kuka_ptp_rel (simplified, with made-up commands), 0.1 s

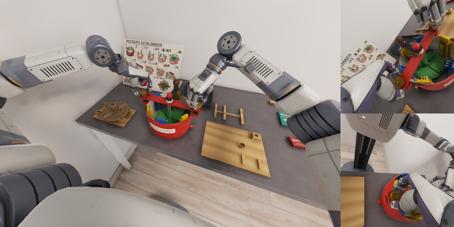R joints 88 10 -70 69 118 -100 -74, 496 39 160, 0 0 -100, -79 62 1, 26, tips 15 25 126, 24 67 126, 7 66 126, -10 40 66, -21 39 59. L joints 125 76 -113 118 94 -60 14, 493 295 161, 0 0 -100, -88 48 0, 37, tips 15 -20 124, 23 -73 125, 6 -73 125, -10 -40 66, -21 -39 60. Torso joints 628. Base. Camera 125 28 479, 64 23 -73, 34 -94 0

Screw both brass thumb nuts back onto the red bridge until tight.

R: PTP_REL {A1 0.42, A2 -0.04, A3 -0.67, A4 -0.03, A5 0.50, A6 0.39, A7 -0.07}
R: GRIP(9.6)
R: SET_thumb({thumb_x 2.3, thumb_y 14.1, thumb_z -7.8})
R: SET_index({index_x -0.1, index_y -6.3, index_z -2.0})
R: SET_middle({middle_x 0.0, middle_y -6.4, middle_z -3.3})
R: SET_ring({ring_x 0.0, ring_y 0.0, ring_z -1.0})
R: SET_little({little_x 1.0, little_y 0.0, little_z -2.0})
L: PTP_REL {A1 0.02, A2 0.25, A3 0.01, A4 0.01, A5 0.08, A6 -0.01, A7 -0.24}
L: GRIP(37.2)
